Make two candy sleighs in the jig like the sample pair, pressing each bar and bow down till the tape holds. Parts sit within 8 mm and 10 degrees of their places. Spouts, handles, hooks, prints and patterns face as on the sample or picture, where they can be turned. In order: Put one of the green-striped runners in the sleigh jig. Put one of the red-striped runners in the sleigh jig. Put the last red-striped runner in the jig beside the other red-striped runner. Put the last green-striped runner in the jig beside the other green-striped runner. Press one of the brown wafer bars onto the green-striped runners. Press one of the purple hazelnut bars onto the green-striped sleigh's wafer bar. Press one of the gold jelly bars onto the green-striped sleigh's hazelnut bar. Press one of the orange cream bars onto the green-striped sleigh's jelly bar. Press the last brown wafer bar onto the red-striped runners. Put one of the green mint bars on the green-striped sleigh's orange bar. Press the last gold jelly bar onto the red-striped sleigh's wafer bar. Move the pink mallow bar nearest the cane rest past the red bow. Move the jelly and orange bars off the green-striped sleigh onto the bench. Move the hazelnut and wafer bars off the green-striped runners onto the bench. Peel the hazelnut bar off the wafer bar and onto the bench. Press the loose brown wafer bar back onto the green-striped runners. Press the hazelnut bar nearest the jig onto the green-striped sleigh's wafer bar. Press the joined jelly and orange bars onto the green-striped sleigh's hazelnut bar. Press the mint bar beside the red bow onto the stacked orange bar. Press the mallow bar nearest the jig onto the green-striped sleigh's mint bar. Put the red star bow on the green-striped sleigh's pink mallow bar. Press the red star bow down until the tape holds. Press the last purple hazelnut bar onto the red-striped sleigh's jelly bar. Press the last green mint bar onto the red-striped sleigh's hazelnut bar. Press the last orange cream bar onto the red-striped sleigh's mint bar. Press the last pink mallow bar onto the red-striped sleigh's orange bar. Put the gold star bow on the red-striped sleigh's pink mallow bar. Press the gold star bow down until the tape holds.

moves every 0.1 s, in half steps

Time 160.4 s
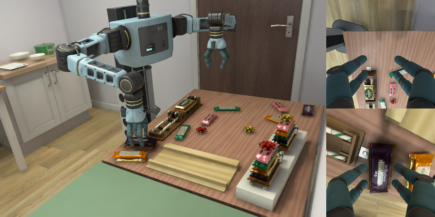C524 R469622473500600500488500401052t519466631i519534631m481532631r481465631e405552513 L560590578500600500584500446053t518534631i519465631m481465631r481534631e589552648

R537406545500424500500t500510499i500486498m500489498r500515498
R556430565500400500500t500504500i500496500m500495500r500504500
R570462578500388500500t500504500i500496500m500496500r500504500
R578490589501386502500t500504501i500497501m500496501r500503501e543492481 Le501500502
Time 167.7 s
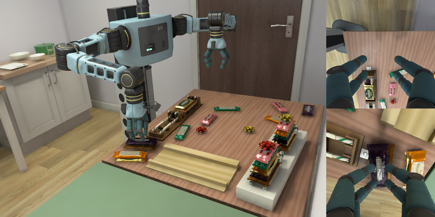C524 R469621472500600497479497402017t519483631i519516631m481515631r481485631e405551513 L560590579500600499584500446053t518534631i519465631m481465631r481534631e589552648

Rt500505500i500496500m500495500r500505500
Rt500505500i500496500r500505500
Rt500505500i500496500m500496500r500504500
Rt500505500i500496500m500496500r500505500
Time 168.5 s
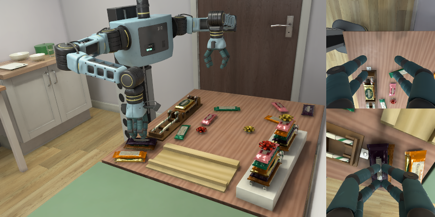C524 R469621472500600497479497402004t519491631i519511631m481510631r481491631e405551513 L560590579500600499584500446053t518534631i519465631m481465631r481534631e589552648

R508504504503492500500t500472500i500526500m500527500r500472500
R508504504m500522500
hold
Ri500506500
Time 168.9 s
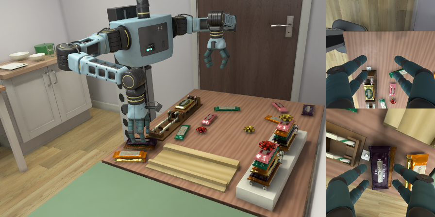C524 R470621473500600498482498402052t519465631i519534631m481534631r481466631e406551513 L560590578500600499584500446053t518534631i519465631m481465631r481534631e589552648

Rt500499500
hold
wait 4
R500510503
R500520503
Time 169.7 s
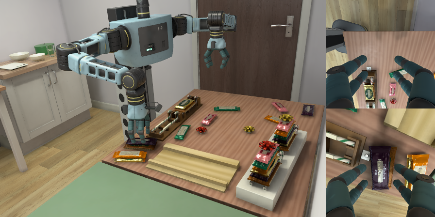C524 R470622473500600498482498402054t519465631i519535631m481535631r481465631e406551513 L560590579500600499584500446053t518534631i519465631m481465631r481534631e589552648

R500526503
R501524502
R500518503
R500512503
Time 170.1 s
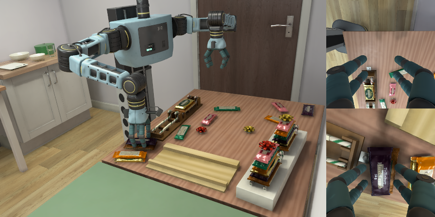C524 R470626473500600498482498402054t519465631i519535631m481535631r481465631e407552512 L560590578500600499584500446053t518534631i519465631m481465631r481534631e589552648

hold
hold
hold
Rt500505500i500495500m500495500r500505500
R498502501
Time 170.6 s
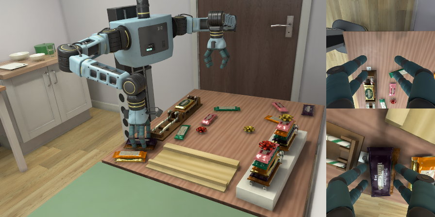C524 R470627473500600498482498402051t519467631i519534631m481534631r481466631e407552512 L560590579500600499584500446053t518534631i519465631m481465631r481534631e589552648

Rt500505500m500495500r500505500
R500502503t500505500i500495500m500495500r500505500
Rt500505500i500495500m500495500r500505500
Rt500505500i500495500m500495500r500505500
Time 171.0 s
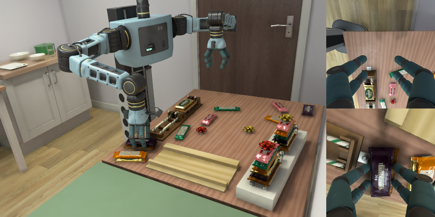C524 R470627473500600497482497402043t519472631i519531631m481531631r481471631e407552512 L560590579500600499584500446053t518534631i519465631m481465631r481534631e589552648

Rt500505500i500495500m500495500r500505500
Rt500503500i500499500m500498500r500501500
Rt500503499i500494499m500494499r500506499
Rt500506498i500488497m500488497r500511497
R500496503t500508497i500484496m500484496r500515496
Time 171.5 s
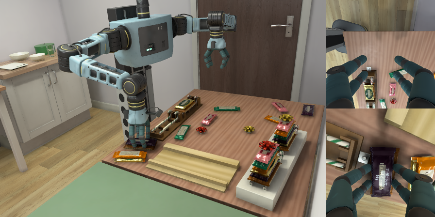C524 R470627473500600497482497402039t519476631i519531631m481529631r481474631e407552512 L560590579500600499584500446053t518534631i519465631m481465631r481534631e589552648

R500488503r500513496
R501480504
R501476504
R500480503
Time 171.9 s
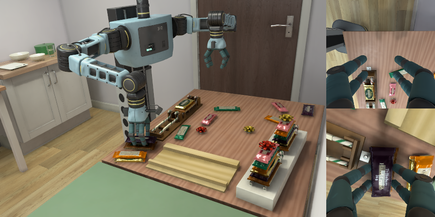C524 R470625473500600498482498402038t519476630i519530631m481529631r481475631e406552513 L560590578500600500584500446053t518534631i519465631m481465631r481534631e589552648

Rm500486497
hold
hold
R507474503
R518454502500498500500
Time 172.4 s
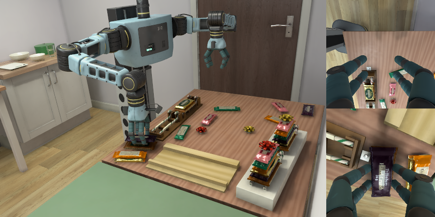C524 R470623473500600498482498402038t519476630i519530631m481529631r481474631e406552513 L560590578500600500584500446053t518534631i519465631m481465631r481534631e589552648

R556450499500492500500
R594464497502484499500
R624480495502476499500e612492467 Le500500500
R639490495502472499500e628494470
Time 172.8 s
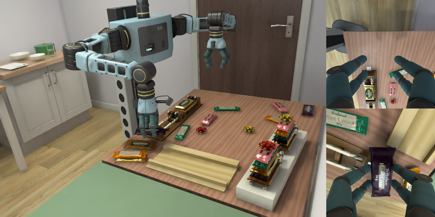C524 R483616472500600499490499401038t519476630i519530631m481529631r481474631e416550509 L560590579500600499584500446053t518534631i519465631m481465631r481534631e589552648

R641496495500470500500
R640502496500468500500
R637514496499468498500
R630526496499470498500
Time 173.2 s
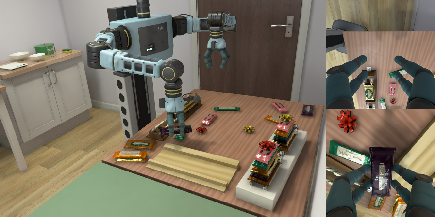C524 R506617470500600500507500400038t519476630i519530631m481529631r481474631e439551506 L560590579500600500584500446053t518534631i519465631m481465631r481534631e589553648

R604540497499476498500
R573546499499484498500
R537550501499490498500
R516546501
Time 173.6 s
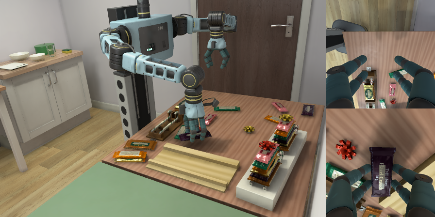C524 R521624469500600501519501402038t519476630i519530631m481529631r481474631e457555510 L561590579500600499584500446053t518534631i519465631m481465631r481534631e589552648

R503536500
R498524501
R498512501
hold
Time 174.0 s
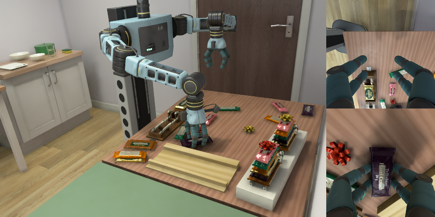C524 R521629469500600500520500402038t519476630i519530631m481529631r481474631e459558511 L561590579500600499584500446053t518534631i519465631m481465631r481534631e589553648

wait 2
Rt500504499i500493499m500493498r500507498
Rt500499500i500499500m500499500r500500501
Rt500498500i500502500m500502500r500498500
Rt500496500i500504500m500504500r500496500
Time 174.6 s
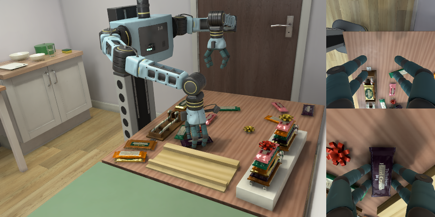C524 R521629469500600500520500402040t519474630i519531631m481530631r481474631e459558511 L561590579500600499584500446053t518534631i519465631m481465631r481534631e589553648

Rt500488500i500511500m500510500r500488500
Rt500485500i500514500m500515500r500483500
Rt500488500i500508500m500516499r500482499
Ri500502500m500513499r500485499
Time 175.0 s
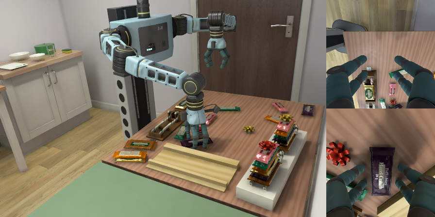C524 R521629469500600500520500402065t519461631i519542631m481542631r481460631e459558511 L561590579500600499584500446053t518534631i519465631m481465631r481534631e589553648

Ri500499500r500493499
Rm500497500r500501500
Rm500494501r500505501
Rm500493501
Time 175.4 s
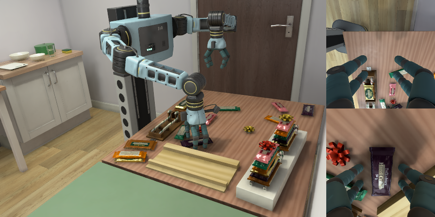C524 R521629469500600500520500402067t519459631i519542631m481544631r481456631e459558511 L561590579500600499584500446053t518534631i519465631m481465631r481534631e589553648

R497496502i500498501
Rr500502500
R498492501i500499500
R500488503
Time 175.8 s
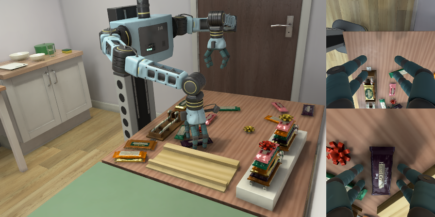C524 R521629469500600500520500402065t519459631i519540631m481541631r481459631e459558511 L561590579500600499584500446053t518534631i519465631m481465631r481534631e589553648

R500472503
R497446502i500501500
R474428501500504500500
R432424504500514500500
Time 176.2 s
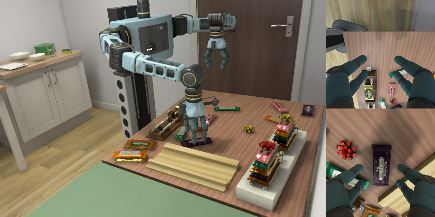C524 R520620469500600500519500402066t519459631i519541631m481541631r481459631e456554510 L561590579500600499584500446053t518534631i519465631m481465631r481534631e589553648

R393440505500522500500t500500501
R363464504500530500500
R349488505502534499500
R344504505503536500500
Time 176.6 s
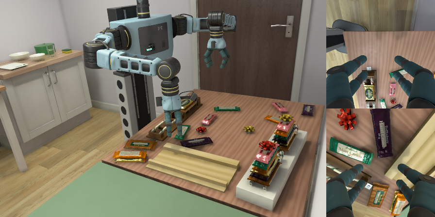C524 R498614470501600499502499400066t519459631i519541631m481541631r481459631e433550506 L560590579500600499584500446053t518534631i519465631m481465631r481534631e589553648

R345518507503536500500
R350532506501534502500
R370546507501530502500
R400554505501524502500
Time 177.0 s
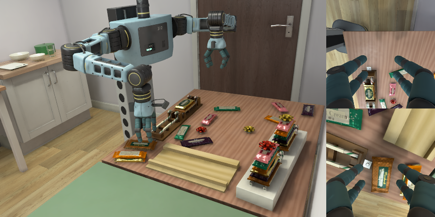C524 R475620471501600499483500401066t519459631i519541631m481541631r481459631e411551510 L560590579500600499584500446053t518534631i519465631m481465631r481534631e589553648

R437546505501516502500
R468528503
hold
hold
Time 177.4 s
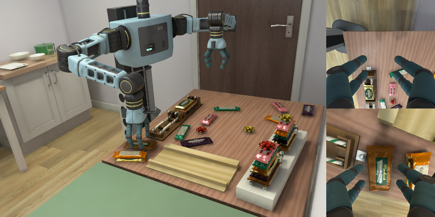C524 R469625471501600500478500402066t519459631i519541631m481541631r481459631e406552513 L560590578500600499584500446053t518534631i519465631m481465631r481534631e589553648

R500500503
hold
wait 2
R495518506500502500500t500504500i500495500m500495500r500505500
R490534507
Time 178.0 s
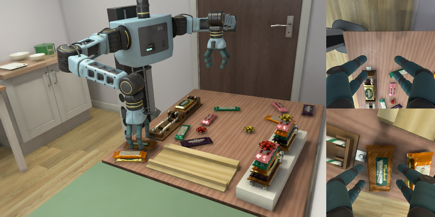C524 R469626471500600500478500403063t519460631i519540631m481540631r481460631e406553513 L560590579500600499584500446053t518534631i519465631m481465631r481534631e589553648

R490534507t500504500m500495500r500505500
R493518505500502500500t500505500i500495500m500495500r500505500
Ri500495500m500495500r500505500
Rt500505500r500505500
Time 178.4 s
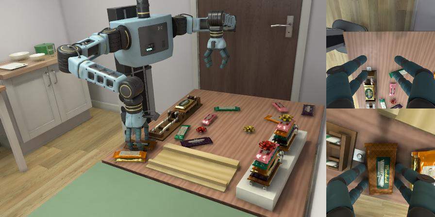C524 R468629472501600500477500403056t519464631i519536631m481536631r481465631e406553513 L561590579500600499584500446053t518534631i519465631m481465631r481534631e589553648

Rt500505500i500495500m500495500r500505500
Ri500499500m500495500r500505500
Rt500505500r500500501
R498508501t500505500m500495500r500499500
Rt500505500m500499500
R498506501t500502499i500496499m500496499r500504499
R498502501t500506499i500490499m500491499r500511499
R498494501500498500500t500509498i500485497m500485497r500516497
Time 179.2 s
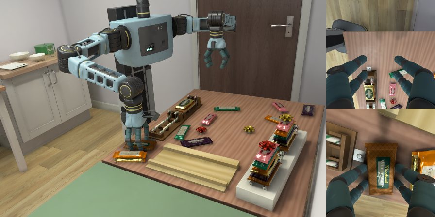C524 R468629472500600500477500403052t519467631i519535631m481535631r481467631e406553513 L561590579500600499584500446053t518534631i519465631m481465631r481534631e589553648

R500464503500492500500i500485498m500485498
R503432508500482500500
R520408525500452500500e497476500
R538404547500420500500e505474497
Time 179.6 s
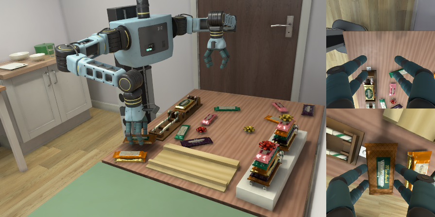C524 R468621473501600500487500401050t519468631i519534631m481534631r481468631e404552513 L560590578500600500584500446053t518534631i519465631m481465631r481534631e589552648

R559428566500394500500e519480489
R571460579500384500500e531490485
R579490586500380500500e542498480
R581508590500384500500e549500480
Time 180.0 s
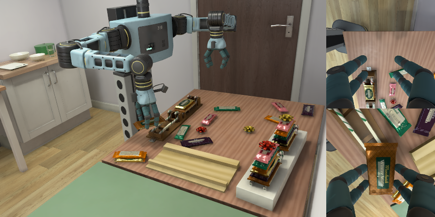C524 R478612483500600500540500408050t519468631i519534631m481534631r481468631e408549512 L560590579500600500584500446053t518534631i519465631m481465631r481534631e589552648

R570520581500402500500e549504480
R555524567500426500500e546506485
R535518542502456499500e530506491
R516510523e517504496
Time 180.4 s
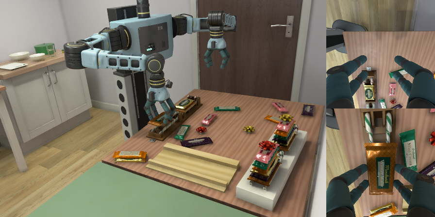C524 R490616496500600500583500445050t519468631i519534631m481534631r481468631e415550509 L561590579500600499584500446053t518534631i519465631m481465631r481534631e589553648

Re508500497
hold
hold
hold
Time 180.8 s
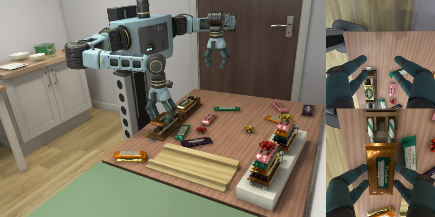C524 R491616497500600501585500447050t519468631i519534631m481534631r481468631e416550509 L560590579500600499584500446053t518534631i519465631m481465631r481534631e589552648

R499514498
R497526500
R497532500498500501500
R497524500
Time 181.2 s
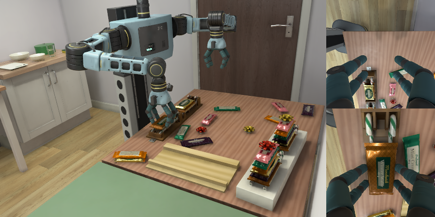C524 R490620496500600501585500447050t519468631i519534631m481534631r481468631e416551509 L560590579500600499584500446053t518534631i519465631m481465631r481534631e589553648

R498518501
R498512501
R500508503
hold
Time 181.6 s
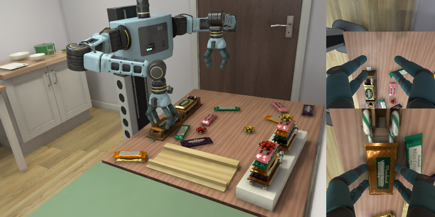C524 R490622496500600500585500447050t519468631i519534631m481534631r481468631e416551509 L560590579500600499584500446053t518534631i519465631m481465631r481534631e589552648

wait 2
Rt500504499i500493499m500493499r500507499
R498502501t500501500i500501500m500501500r500501500
Rt500498500i500502500m500502500r500498500
Rt500496500i500504500m500504500r500496500
Rt500493500i500506500m500506500r500493500
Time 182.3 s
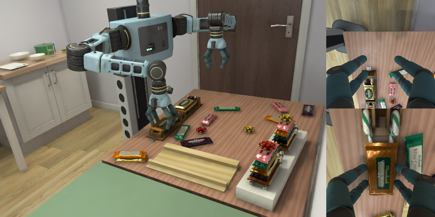C524 R490622496500600500585500447053t519467631i519536631m481536631r481467631e416551509 L560590579500600499584500446053t518534631i519465631m481465631r481534631e589553648

R500498503
Ri500502500m500502500
Rr500498500
hold
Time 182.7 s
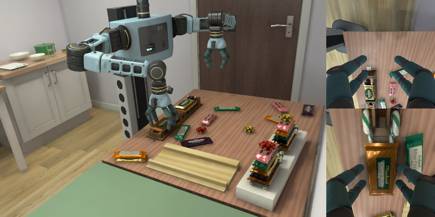C524 R490622496500600500585500447064t519460631i519540631m481540631r481461631e416551509 L560590579500600499584500446053t518534631i519465631m481465631r481534631e589552648

hold
R498494501
R498488501
R505476497500502500500
R518462487500508500500
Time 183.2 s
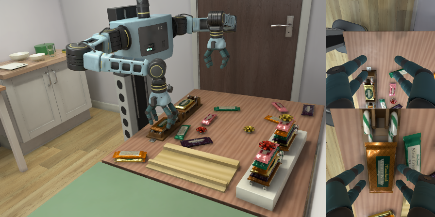C524 R491620496500600500584500447063t519460631i519540631m481540631r481461631e416551509 L560590579500600499584500446053t518534631i519465631m481465631r481534631e589552648

R543454467500522500500
R573458441499544498500
R595468420499564498500
R608478411499578498500
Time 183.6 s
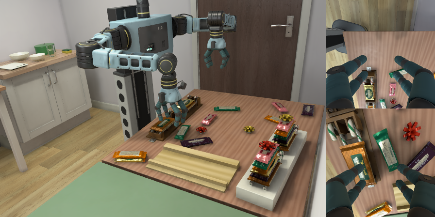C524 R502614485500600501568500427063t519460631i519540631m481540631r481461631e427550507 L560590579500600499584500446053t518534631i519465631m481465631r481534631e589552648

R610498409499584498500e642502502
R605528413497584500500
R585552430497574500500
R557568452497558500500
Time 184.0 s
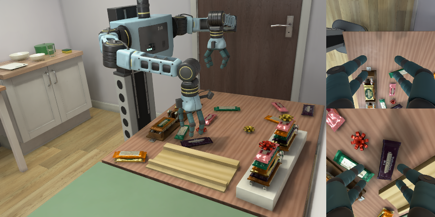C524 R519618471500600502529502404063t519460631i519540631m481540631r481461631e451552508 L561590579500600499584500446053t518534631i519465631m481465631r481534631e589552648

R530560474496538498500
R512538489496520498500
hold
hold
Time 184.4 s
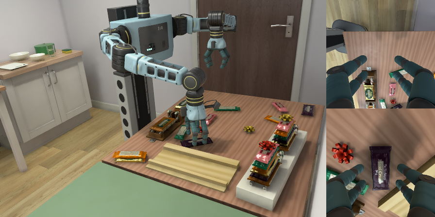C524 R522625469500600500516500401063t519460631i519540631m481540631r481461631e458556511 L560590579500600499584500446053t518534631i519465631m481465631r481534631e589552648

hold
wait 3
R496500501
hold
hold
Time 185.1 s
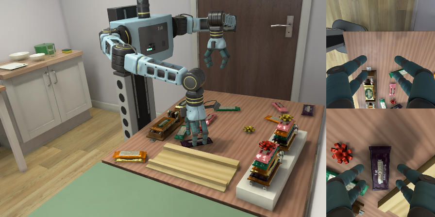C524 R521625469500600500517500401063t519460631i519540631m481540631r481461631e458556511 L561590579500600499584500446053t518534631i519465631m481465631r481534631e589553648

R497498502
hold
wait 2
R498514504t500505500i500495500m500495500r500505500
R498528504500498500500
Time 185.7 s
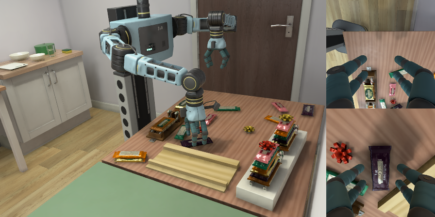C524 R521626469500600500517500401060t519462631i519538631m481538631r481462631e458556511 L561590579500600499584500446053t518534631i519465631m481465631r481534631e589552648

R498530504t500505500i500495500m500495500r500505500
R500522503t500505500i500495500m500495500r500505500
R500510503t500505500i500495500m500495500r500505500
Rt500505500i500495500m500495500r500505500
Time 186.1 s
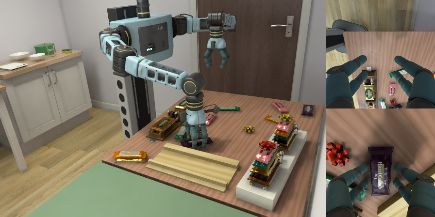C524 R521629469500600500517500402049t519468631i519534631m481534631r481466631e459558511 L560590579500600499584500446053t518534631i519465631m481465631r481534631e589552648

Rt500505500i500495500m500495500r500505500
Rt500504500i500495500m500495500r500505500
Rt500505500i500495500m500495500
Rt500504500i500495500r500505500
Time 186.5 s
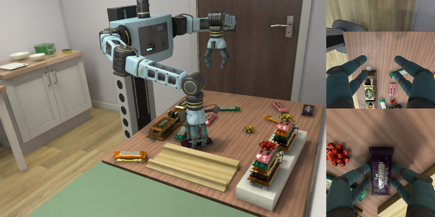C524 R521629469500600500517500402042t519473631i519531631m481531631r481467631e459558511 L561590579500600499584500446053t518534631i519465631m481465631r481534631e589553648

Rt500504500i500495500m500501500r500499500
Rt500501500i500497500m500497500r500503500
Rt500504499i500492499m500492499r500508499
Rt500508498i500486497m500487497r500513498
